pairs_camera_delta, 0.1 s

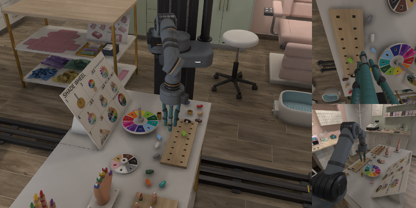R 63 92 1452, -2 82 57, -90 24 -36, 32. Base. Camera 985, 1 -82 -57

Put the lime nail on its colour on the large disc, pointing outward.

position x=+51 y=+11 z=+14 rotation rx=+0.2 ry=-12.4 rz=-8.5 | base forward=+0 left=+0 turn_left=+0.0
